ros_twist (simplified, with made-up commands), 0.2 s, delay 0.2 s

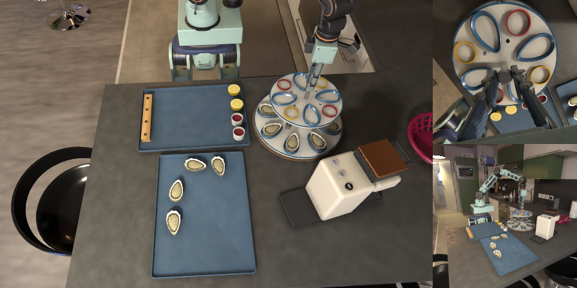R 466 353 228, 1 1 -100, 98 -20 0, 26. Base. Camera 1168 11 973, -54 2 -84, 5 100 -1

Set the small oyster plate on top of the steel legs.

twist: {linear: {x: 0.001, y: -0.004, z: -0.033}, angular: {x: 0.00, y: 0.00, z: 0.00}}
gripper: {position: 0.000}
cmd_vel: {linear: {x: 0.000, y: 0.000}, angular: {z: 0.00}}
